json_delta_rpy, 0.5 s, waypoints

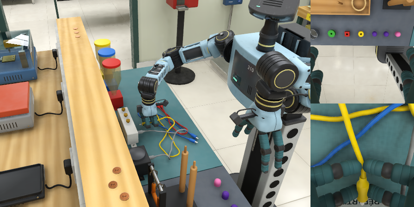R 468 -160 818, 0 -1 -100, 1 100 -1, 0, tips 19 -8 107, 19 8 107, -19 12 107, -19 -11 107. L 360 415 1167, 0 0 -100, 0 -100 0, 112, tips 19 66 131, 19 -66 131, -19 -66 131, -19 66 131. Base. Camera 781 863 1690, -26 -78 -57, -95 31 1

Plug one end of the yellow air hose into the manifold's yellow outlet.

{"right": {"position": {"x": 30.1, "y": -0.2, "z": 1.2}, "rotation": {"roll": 0.3, "pitch": -0.4, "yaw": 1.4}, "thumb": {"thumb_x": 0.0, "thumb_y": 13.7, "thumb_z": -12.4}, "index": {"index_x": 0.0, "index_y": -20.7, "index_z": -21.1}, "middle": {"middle_x": 0.0, "middle_y": -20.5, "middle_z": -19.7}, "ring": {"ring_x": 0.0, "ring_y": 19.6, "ring_z": -19.2}}, "left": {"position": {"x": 0.1, "y": 0.0, "z": -0.1}, "rotation": {"roll": 0.0, "pitch": 0.1, "yaw": 0.0}}, "base": {"forward": -0.1, "left": 0.0, "turn_left": 0.0}}
